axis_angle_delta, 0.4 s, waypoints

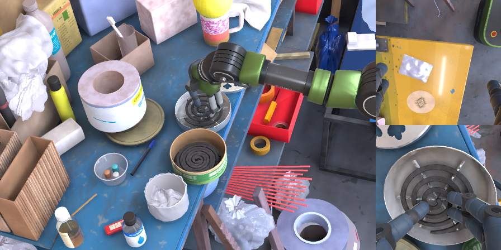R 896 -243 1304, 13 -1 -99, -90 42 -12, 24, tips 0 -21 146, 12 20 147, -12 20 147. L 601 221 944, 0 0 -100, -100 0 0, 126, tips 0 75 145, 12 -74 147, -12 -74 147. Camera 440 752 2527, 30 -58 -76, -94 -34 -11

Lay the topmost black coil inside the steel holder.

right position: 0.1 0.0 0.0; rotation: -0.40 -0.90 -0.14 0.1; gripper: 2.1; thumb: 0.0 0.1 -0.1; index: 0.0 -0.1 -0.1; middle: 0.0 0.0 -0.1
left position: 0.0 0.0 0.0; rotation: 0.11 -0.98 -0.14 0.1
